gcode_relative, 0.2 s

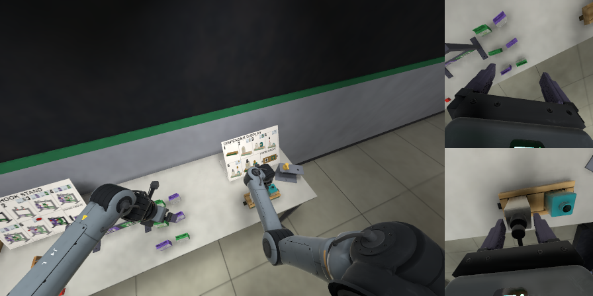R 357 -470 146, 0 0 -100, -35 -94 0, 60. L 524 -9 345, 8 -17 -98, -86 -51 2, 94. Base. Camera 215 -52 1027, 46 -43 -78, -68 -73 0

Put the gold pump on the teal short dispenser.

T1 G91 G1 X0.0 Y0.0 Z0.0 A0.0 B0.0 C0.2 S60.1
